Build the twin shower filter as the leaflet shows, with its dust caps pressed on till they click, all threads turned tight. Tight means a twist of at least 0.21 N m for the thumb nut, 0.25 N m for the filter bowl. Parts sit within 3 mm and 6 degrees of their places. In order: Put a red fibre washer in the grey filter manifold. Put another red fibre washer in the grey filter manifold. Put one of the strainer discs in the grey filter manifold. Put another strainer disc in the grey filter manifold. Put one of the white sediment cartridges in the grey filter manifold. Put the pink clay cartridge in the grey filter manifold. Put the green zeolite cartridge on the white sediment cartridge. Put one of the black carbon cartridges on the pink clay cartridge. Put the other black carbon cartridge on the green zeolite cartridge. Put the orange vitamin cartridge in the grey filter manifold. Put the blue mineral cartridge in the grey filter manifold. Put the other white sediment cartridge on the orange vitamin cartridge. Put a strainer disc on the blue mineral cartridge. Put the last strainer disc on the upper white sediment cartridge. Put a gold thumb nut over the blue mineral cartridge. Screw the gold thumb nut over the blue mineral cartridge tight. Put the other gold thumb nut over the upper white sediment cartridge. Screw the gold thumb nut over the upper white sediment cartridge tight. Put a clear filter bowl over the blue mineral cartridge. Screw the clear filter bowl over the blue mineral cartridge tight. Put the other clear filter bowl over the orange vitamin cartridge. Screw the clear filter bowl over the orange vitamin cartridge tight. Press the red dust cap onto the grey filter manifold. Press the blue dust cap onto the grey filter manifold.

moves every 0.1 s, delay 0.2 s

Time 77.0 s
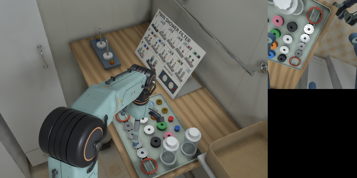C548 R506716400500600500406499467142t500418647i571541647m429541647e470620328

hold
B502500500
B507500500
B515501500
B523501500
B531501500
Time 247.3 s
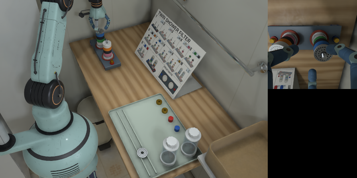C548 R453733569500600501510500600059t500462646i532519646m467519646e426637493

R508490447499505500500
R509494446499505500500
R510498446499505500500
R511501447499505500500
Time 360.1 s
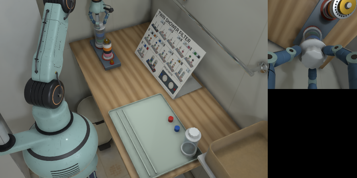C548 R451731582499600500419499441049t500467647i528516647m472516646e427646502

hold
hold
R500500500500500500500
hold
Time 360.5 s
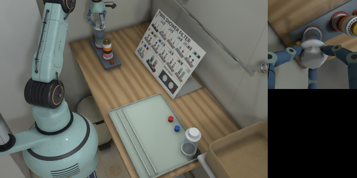C548 R451731582499600500448499415049t500467647i528516647m472516646e427646502

Rt500506500i496497500m504498500
hold
Rt500506500i496497500m504498500
Rt500506500i496498500m504497500
Rt500503500i495498500m504497500
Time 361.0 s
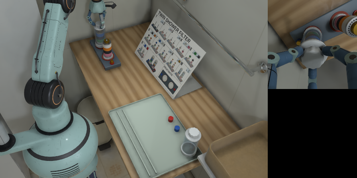C548 R451731582499600500448499415041t500472647i525514647m475515646e427646502

Rt500501499i499500500m504497500
Rt500505498i495497498m504497498
Rt500512496i488493495m511494495
Rt500516494i482490492m516491492
Rt500513495i486492494m513493494
R500500499500504500500
R500500499500523500500i486491493m513492494
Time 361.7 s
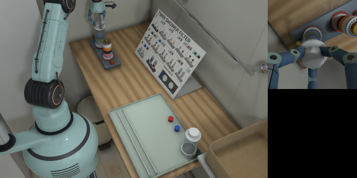C548 R451731582499600500448499415036t500475647i523513647m478513646e427646502

R500500500500544500500t500513495i485491493m514492494
R500500500500554500500t500515494i483490492m516490493
R500500500500555500500t500516493i481489490m518489491
R499499500500555500500
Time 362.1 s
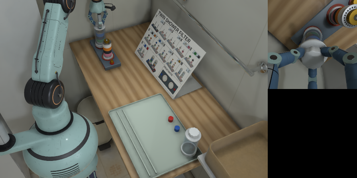C548 R451731582499600500422499437035t500475647i523513646m478513646e427646502

R499499500500555500500
R499499500500555500500
R499499500500555501500
R499499500500555501500
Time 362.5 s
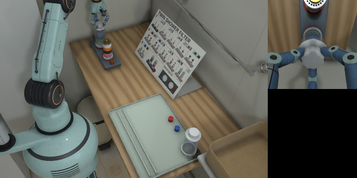C548 R451731582500600500403500524035t500475647i523513646m478513646e427646501

R499499500500555500500
R499499501500556500500
R499499501500555501500
R500499501500555501500
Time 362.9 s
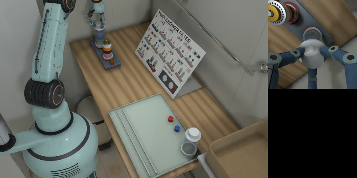C548 R451731582500600500452500588035t500475647i523513646m478513646e427646501

R500499501500555500500
R500498501500555500500
R500498501500555500500
R500498501500555500500
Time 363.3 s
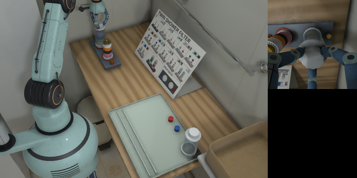C548 R451731582500600499533501594035t500475647i523513646m478513646e427646502

R500498501501555500500
R500498501501556500500
R500498501500556500500
R500498501500555500500
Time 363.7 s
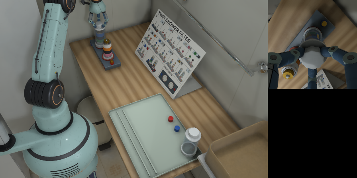C548 R451731582499600500592501540035t500475647i523513646m478513646e427646502

R501498501500555500500
R501498501500555500500
R501498500500555500500
R501498500500556500500
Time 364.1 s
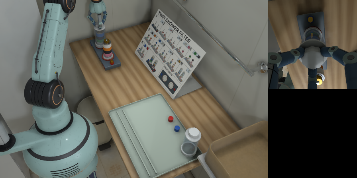C548 R451732582499600499595501468035t500475647i523513646m478513646e427646502

R501498500500555499500
R500497500500555499500
R500497500500551500500
R501497500500533500500
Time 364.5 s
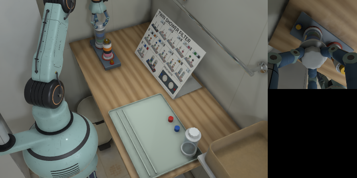C548 R451732582499600500541500409035t500475647i523513646m478513646e427646502

hold
hold
hold
Rt500508497i490494496m509494496
